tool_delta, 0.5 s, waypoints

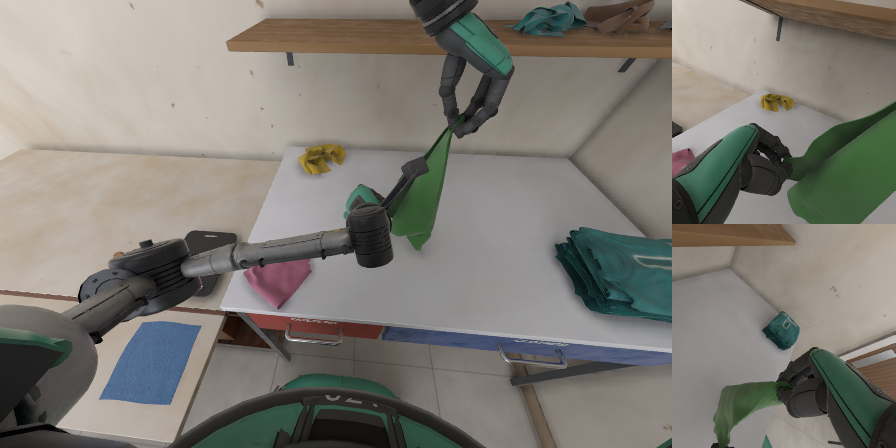R 188 172 356, -1 100 -7, 99 0 -11, 0, tips 16 48 121, 22 57 126, 4 53 123, -12 51 122, -27 53 109. L 105 355 350, 60 68 43, 60 -1 -80, 0, tips 17 -47 121, 23 -59 126, 4 -54 124, -13 -52 121, -28 -54 110. Base. Head 6 46. Camera 1354, -1 76 65, 100 1 0

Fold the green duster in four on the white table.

R516510512498500465500t502519489i498482492m500496498r500500500l500500500 L504473489486483515500t502480490i497517493m500504498r500500500l500500500 B500500500
